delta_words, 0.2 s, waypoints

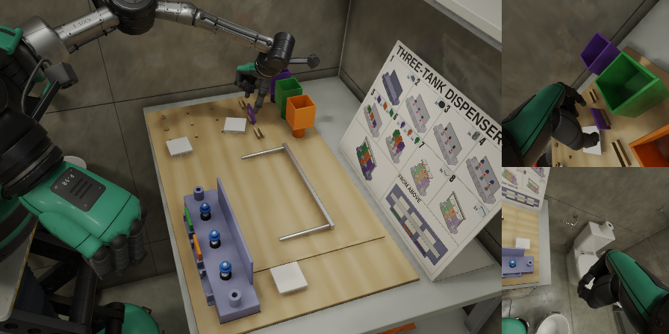R -143 408 292, 0 100 1, 95 1 -31, 0, tips 15 37 123, 17 48 125, 7 44 68, -10 41 61, -22 40 55. L 5 656 971, -23 97 -7, 31 0 -95, 37, tips 15 -11 124, 15 -82 126, 6 -43 74, -10 -40 66, -21 -39 59. Base. Camera 729, 0 68 73, 100 0 0

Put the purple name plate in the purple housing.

R right 0t500502499i500501500m500500500r500500500l500500500 L down 9 near 1 open 1t499500500i500500500m500500499r500500500l500500500 B500500500
